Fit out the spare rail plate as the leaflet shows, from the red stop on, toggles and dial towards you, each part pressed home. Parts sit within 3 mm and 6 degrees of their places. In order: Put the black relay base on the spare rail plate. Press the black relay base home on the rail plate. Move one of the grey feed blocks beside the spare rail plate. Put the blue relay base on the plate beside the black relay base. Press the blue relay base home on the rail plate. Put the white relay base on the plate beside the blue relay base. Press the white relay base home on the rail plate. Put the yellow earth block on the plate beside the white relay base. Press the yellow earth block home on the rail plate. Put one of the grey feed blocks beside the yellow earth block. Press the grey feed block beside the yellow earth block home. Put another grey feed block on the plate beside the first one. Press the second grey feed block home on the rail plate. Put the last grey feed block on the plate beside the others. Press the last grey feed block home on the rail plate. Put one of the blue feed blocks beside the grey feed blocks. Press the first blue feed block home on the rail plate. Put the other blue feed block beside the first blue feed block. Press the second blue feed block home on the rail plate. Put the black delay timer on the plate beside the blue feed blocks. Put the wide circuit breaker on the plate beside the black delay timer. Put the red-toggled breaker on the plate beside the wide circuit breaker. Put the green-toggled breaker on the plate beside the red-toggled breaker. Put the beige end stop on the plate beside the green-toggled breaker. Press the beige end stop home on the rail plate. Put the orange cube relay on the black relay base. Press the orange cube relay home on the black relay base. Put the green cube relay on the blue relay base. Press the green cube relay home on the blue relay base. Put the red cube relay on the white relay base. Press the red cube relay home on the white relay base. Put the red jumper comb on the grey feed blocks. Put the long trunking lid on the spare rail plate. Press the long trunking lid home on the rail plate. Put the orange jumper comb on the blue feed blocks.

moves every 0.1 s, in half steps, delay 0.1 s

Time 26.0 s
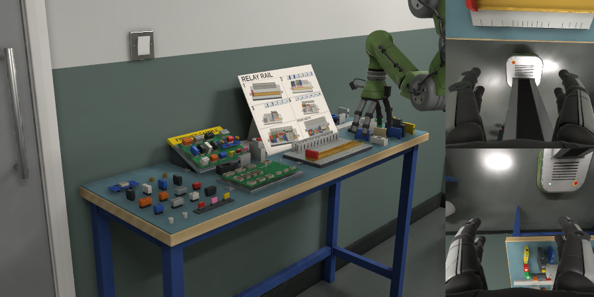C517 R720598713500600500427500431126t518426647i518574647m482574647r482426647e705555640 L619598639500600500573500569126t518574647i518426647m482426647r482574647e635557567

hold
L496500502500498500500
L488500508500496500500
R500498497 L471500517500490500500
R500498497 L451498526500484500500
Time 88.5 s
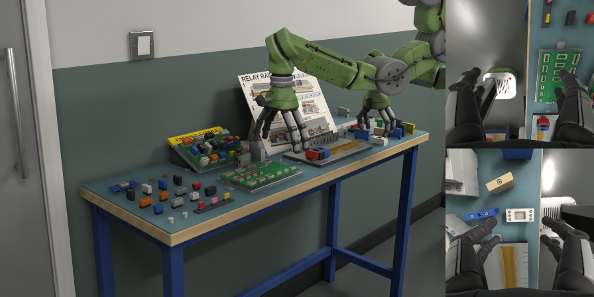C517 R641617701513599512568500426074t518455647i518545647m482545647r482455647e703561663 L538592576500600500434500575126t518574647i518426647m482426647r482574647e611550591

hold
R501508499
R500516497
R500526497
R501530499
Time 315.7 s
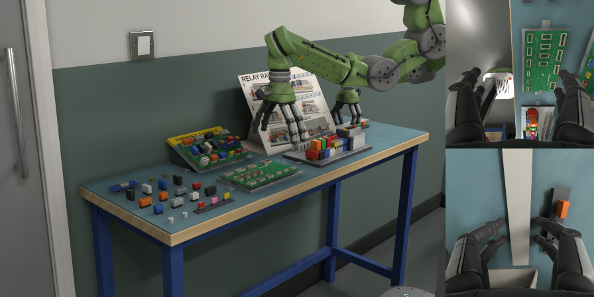C517 R629629769500600500569500427046t518469647i518531647m482532647r482469646e680564711 L539592597500600500434500575126t518574647i518426647m482426647r482574647e611552612

Rt500506499i500490498m500490498r500510498
Rt500507498i500489497m500490497r500510497
Rm500490498
hold
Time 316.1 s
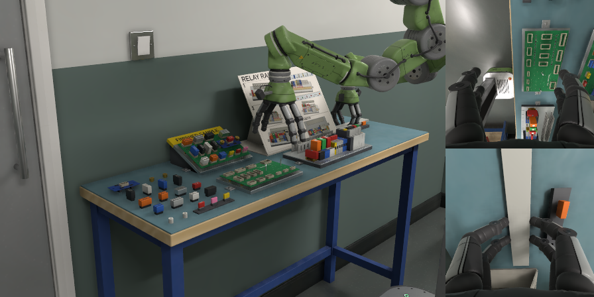C517 R629629769500600500569500427032t518476646i518524646m482524646r482476646e680564711 L539592597500600500434500575126t518574647i518426647m482426647r482574647e611552612

Rr500509498
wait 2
R501490499
R501474499
R503448500
R503424500
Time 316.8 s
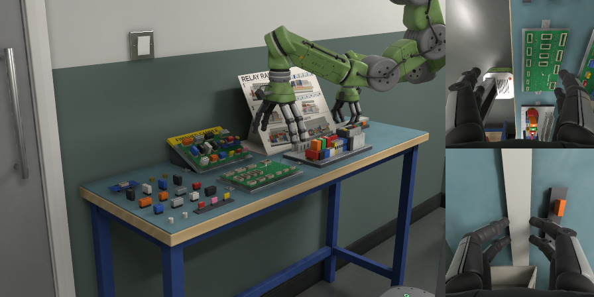C517 R629626768500600500569500427032t518476646i518524646m482524646r482476646e680564711 L539592597500600500434500575126t518574647i518426647m482426647r482574647e611552612

R503406500
R501400499
R500414492
R495434479
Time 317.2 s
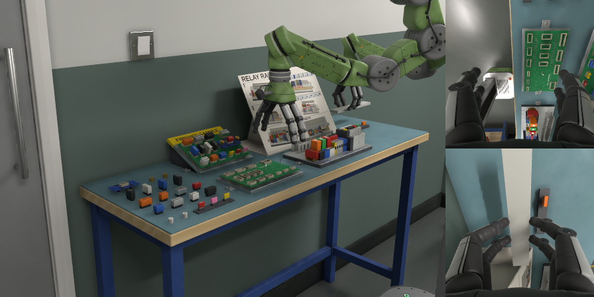C517 R629607768500600501569501427032t518476646i518524646m482524646r482476646e680560711 L539592597500600500434500575126t518574647i518426647m482426647r482574647e611552612

R488462455
R480482431
R468494406
R459498392
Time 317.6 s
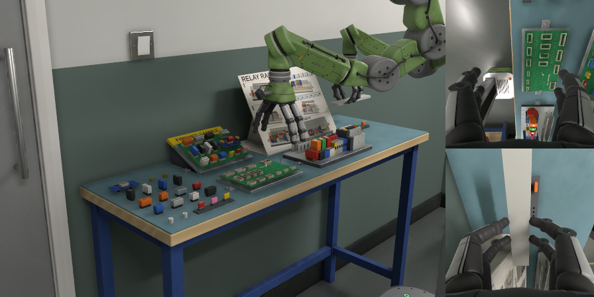C517 R625600758500600501569500427032t518476646i518524646m482524646r482476646e680558708 L539592597500600500434500575126t518574647i518426647m482426647r482574647e611552612

R450500387
R445500387
R441500391
R436500396
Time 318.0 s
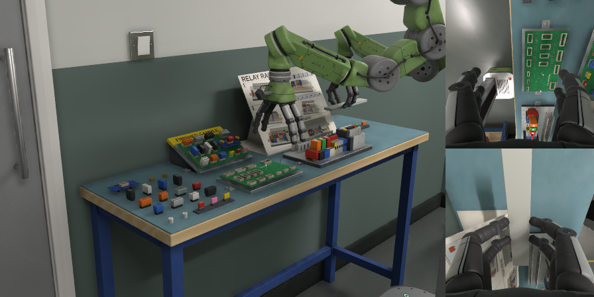C517 R615600735501600501569500427032t518476646i518524646m482524646r482476646e679560699 L539592597500600500434500575126t518574647i518426647m482426647r482574647e611552612

R432498397
R429500397
R431502399
R431508399499502501500
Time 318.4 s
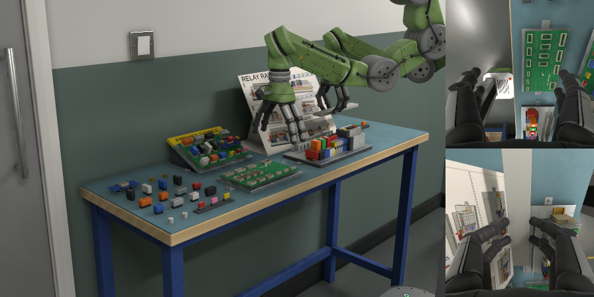C517 R600601713501600501569500427032t518476646i518524646m482524646r482476646e672560694 L539592597500600500434500575126t518574647i518426647m482426647r482574647e611552612

R428522399
R429538400
R437552410
R446556424
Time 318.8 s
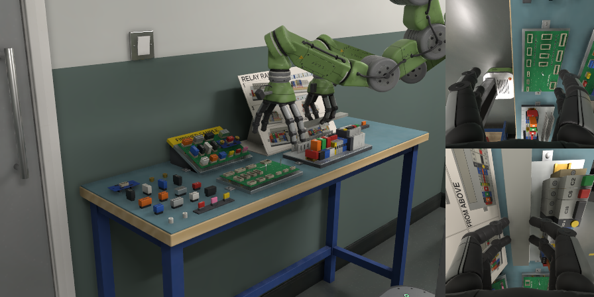C517 R585607693501600501568500427032t518476646i518524646m482524646r482476646e662559689 L539592597500600500434500575126t518574647i518426647m482426647r482574647e612552612

R462544444
R476528464
R490512485
hold
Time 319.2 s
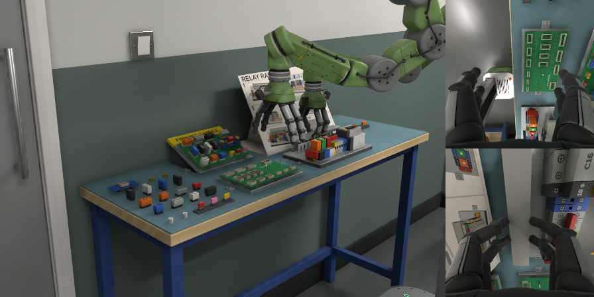C517 R578615682501600501568500427032t518476646i518524646m482524646r482476646e655558684 L539592597500600500434500575126t518574647i518426647m482426647r482574647e612552612

hold
hold
hold
hold
R504502501
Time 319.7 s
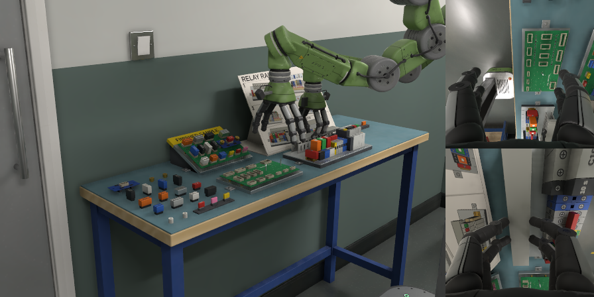C517 R577615682500600500568500427032t518476646i518524646m482524646r482476646e654558684 L539592597500600500434500575126t518574647i518426647m482426647r482574647e612552612

R506506503
R506506503
R504504501
R503506500
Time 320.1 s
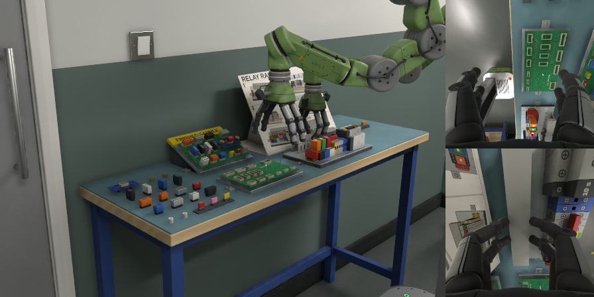C517 R578616682500600500568500427032t518476646i518524646m482524646r482476646e655558684 L539592597500600500434500575126t518574647i518426647m482426647r482574647e612552612

R503508500
R503506500
R503504500
hold
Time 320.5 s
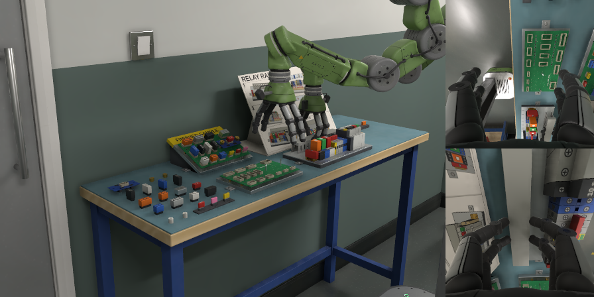C517 R578618682500600500568500427032t518476646i518524646m482524646r482476646e655559684 L539592597500600500434500575126t518574647i518426647m482426647r482574647e612552612

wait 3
Rt500504499i500494499m500493499r500507499
Rt500501500i500498500m500498500r500502500
Rt500499500i500501500m500501500r500499500
Rt500499500r500499500
Rt500498500i500502500m500502500r500498500
Rt500498500i500502500m500502500r500498500
Rt500497500i500503500m500503500r500497500
Ri500503500m500503500
Rt500498500r500498500
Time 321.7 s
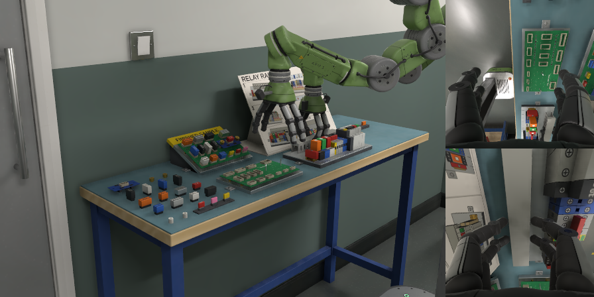C517 R578618682500600500568500427040t518472646i518527646m482528647r482472646e655559684 L539592597500600500434500575126t518574647i518426647m482426647r482574647e612552612

Ri500502500m500502500
Rr500499500
Rr500499500
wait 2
R503480500t500505500i500495500m500494500r500506500
R504466501t500511500i500489500m500489500r500511500
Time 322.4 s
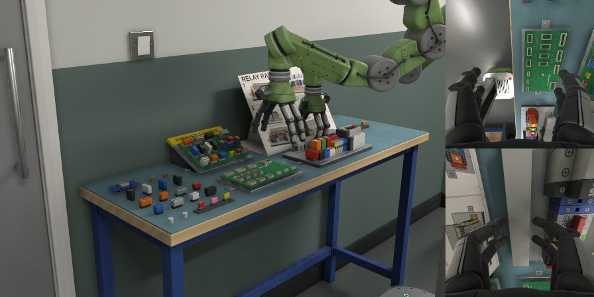C517 R578618682500600500568500427043t518471646i518530646m482530647r482471646e655559684 L539592597500600500434500575126t518574647i518426647m482426647r482574647e612552612

R506472503t500512500i500488500m500488500r500512500
R510490507t500511500i500488500m500488500r500512500
R513498512t500504499i500493498m500493498r500507498
R519500515t500516493i500477489m500476489r500524489
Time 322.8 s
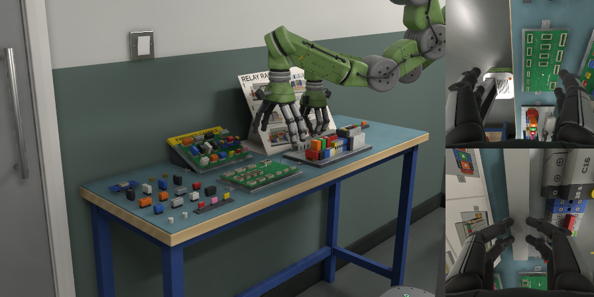C517 R579614683500600500568500427016t518484646i518516647m482516647r482484647e656558684 L539592597500600500434500575126t518574647i518426647m482426647r482574647e612552612

R523500516500498500500t500502500i500498500m500498500r500502500
R522500515t500509496i500487495m500487495r500513495
R517500514t500495503i500508505m500506504r500493504
R512502511t500500501i500499501m500498500r500502500
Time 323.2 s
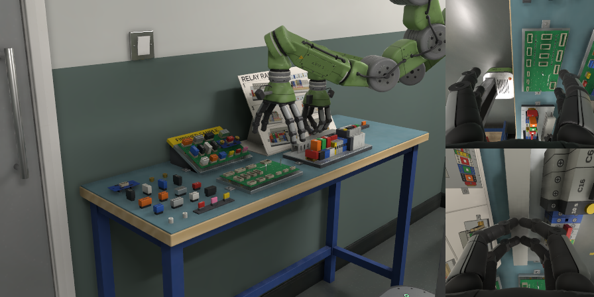C517 R582614686500600500569500427000t518492643i518505643m482506643r482494643e659560685 L539592597500600500434500575126t518574647i518426647m482426647r482574647e612552612

R509504505t500495503i500507504m500506503r500494503
R504506501
R503512500
R503516500
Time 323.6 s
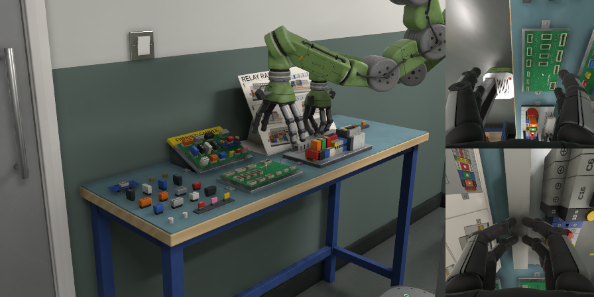C517 R583615688500600500569500427008t518487647i518512647m482512646r482489646e660561686 L539592597500600500434500575126t518574647i518426647m482426647r482574647e612552612

R504518498i500501500
R506524500
R506530500r500498500
R506534500i500501501m500501501
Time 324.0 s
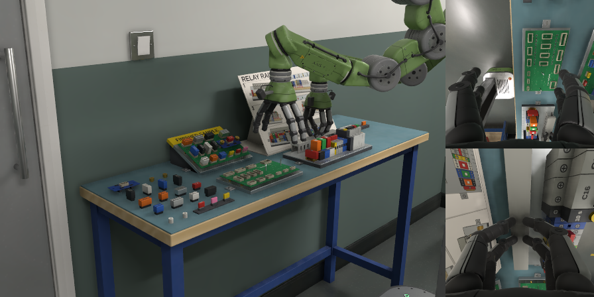C517 R583616688499600501569501427009t518487646i518512646m482512646r482488646e660561686 L540591597499600500434500575126t518574647i518426647m482426647r482574647e611552612

Ri500501501m500501501r500498501
Rr500499501
Rt500504499i500494498m500494498r500506498
Rt500509497i500487495m500487495r500513495
